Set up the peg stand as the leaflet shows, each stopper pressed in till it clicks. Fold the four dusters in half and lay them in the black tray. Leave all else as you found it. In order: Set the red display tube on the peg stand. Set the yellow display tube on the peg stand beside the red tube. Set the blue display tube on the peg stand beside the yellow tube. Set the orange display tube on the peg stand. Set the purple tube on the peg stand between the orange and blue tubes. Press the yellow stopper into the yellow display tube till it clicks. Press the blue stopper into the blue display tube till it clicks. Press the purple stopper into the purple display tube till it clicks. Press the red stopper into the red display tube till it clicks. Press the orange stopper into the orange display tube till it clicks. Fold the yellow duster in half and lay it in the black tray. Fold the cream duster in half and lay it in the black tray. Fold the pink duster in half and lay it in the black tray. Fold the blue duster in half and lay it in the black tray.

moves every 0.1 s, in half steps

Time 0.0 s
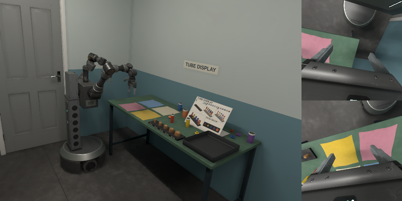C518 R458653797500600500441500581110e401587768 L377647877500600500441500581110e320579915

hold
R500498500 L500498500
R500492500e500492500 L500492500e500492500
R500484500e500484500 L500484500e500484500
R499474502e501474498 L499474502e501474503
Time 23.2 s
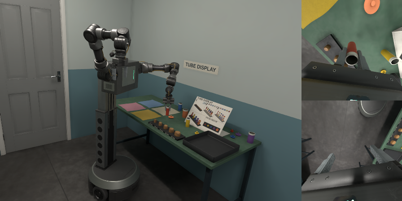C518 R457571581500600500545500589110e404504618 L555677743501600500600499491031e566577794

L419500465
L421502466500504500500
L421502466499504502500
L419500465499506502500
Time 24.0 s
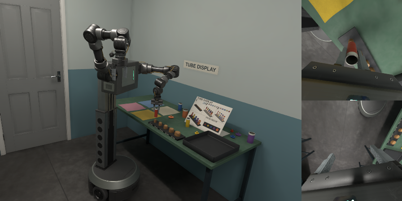C518 R456571581500600500545500589110e404505618 L526679731500600500599500485031e564581768

L494530498
L499528502
hold
L500506500
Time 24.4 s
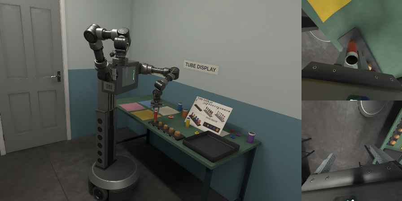C518 R457571582500600500545500589110e404505618 L525684730500600500599500485031e564586767

hold
hold
hold
L500502500
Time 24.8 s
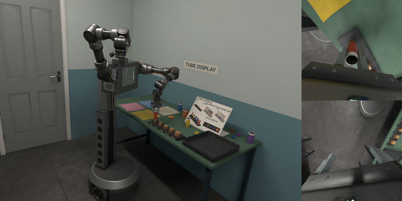C518 R457571581500600500545500589110e404505618 L525684730500600500599500485031e564586767

L500506500
L500510500500502500500
L499512502
L499514502
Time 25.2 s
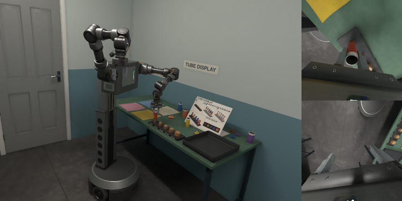C518 R457571581500600500545500589110e404505618 L525686730500600500599500484031e564587767

L500514500
L500512500
L500512500
L500512500
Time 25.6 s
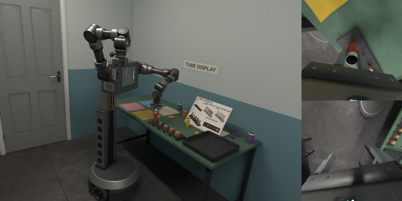C518 R457571581500600500545500589110e404505618 L525688730500600500599500484031e564590767

L500512500
L500512500
L499512502
L500512500
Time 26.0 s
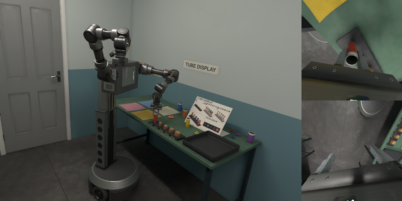C518 R457571581500600500545500589110e404505618 L525691730500600500599500484031e563592767

L500512500
L500512500
L500512500
L500512500
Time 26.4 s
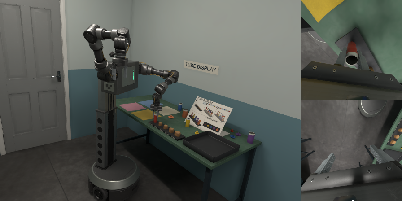C518 R457571581500600500545500589110e404505618 L525693730500600500599500484031e563594767

L500512500
L500500500 B500500500
hold
hold
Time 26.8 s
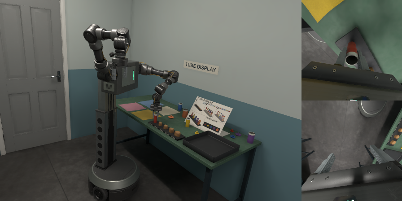C518 R457571581500600500545500589110e404505618 L525694730500600500599500484031e563595767

hold
hold
hold
L499500502500500500535
hold
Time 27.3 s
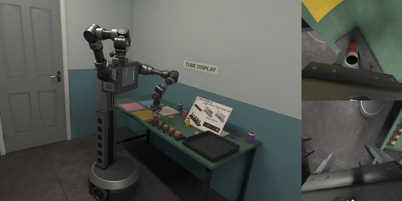C518 R457571581500600500545500589110e404505618 L525694730500600500599500484042e563595767

hold
hold
hold
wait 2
L500488500
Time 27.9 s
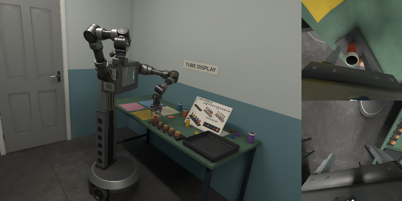C518 R457571581500600500545500589110e404505618 L525694730500600500599500484066e563595767

L500474500
L500452500
L502434501
L509426499
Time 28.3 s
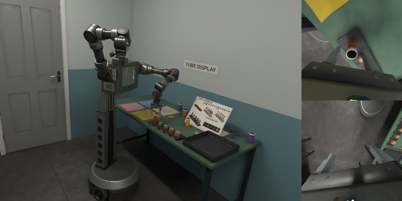C518 R457571581500600500545500589110e404505618 L525687730500600500599500484066e564588768

L520428499
L540446501
L563462500499498502500e506458548
L582484501499496502500e505476552
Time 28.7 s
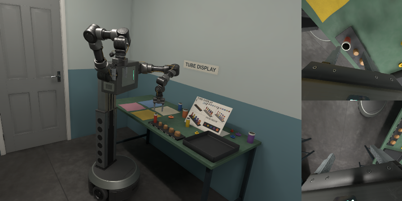C518 R456571581500600500545500589110e404505618 L532674730500600500599500484066e565578773

L595494500500496500500e504484547
L599502502
L601500500500496500500
L600502500
